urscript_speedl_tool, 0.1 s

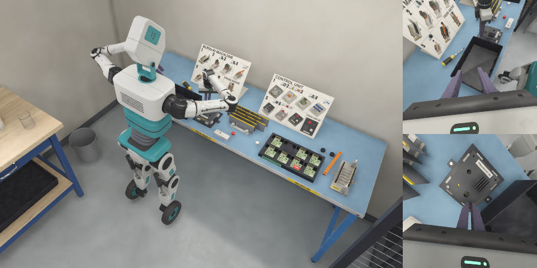R 97 1441 1592, 0 100 1, -100 0 -2, 8. L -222 1254 1695, 58 82 0, 0 0 -100, 48. Base. Camera 1505, 3 74 67, 100 -4 0

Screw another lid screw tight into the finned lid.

speedl(in_tool([-0.006, -0.008, 0.005, 0.00, 0.00, 0.00]), a=5) # right
rq_move(255) # right
speedl(in_tool([0.000, 0.000, 0.000, 0.00, 0.00, 0.00]), a=5) # left
rq_move(160) # left
set_base([0.000, 0.000, 0.00])
